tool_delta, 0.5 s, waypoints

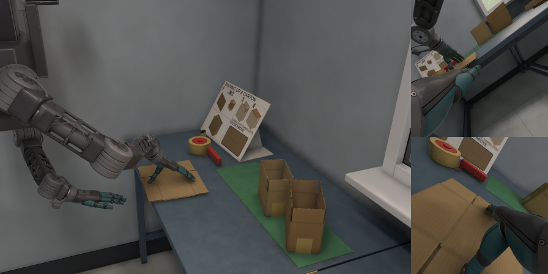R -148 846 1411, -8 100 -2, 95 8 30, 96, tips 26 -28 116, 26 143 97, 6 154 101, -18 145 97. L -396 899 1245, 28 96 9, -90 29 -32, 30, tips 55 -104 75, 27 -144 97, 5 -154 102, -18 -145 97. Base. Camera 1652, 0 41 91, 100 -1 0

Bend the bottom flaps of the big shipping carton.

R412499510502499502500t494508505i500500500m496490510r500500500 L501502500500500500501t500500500m500501500r500500500 B500500500
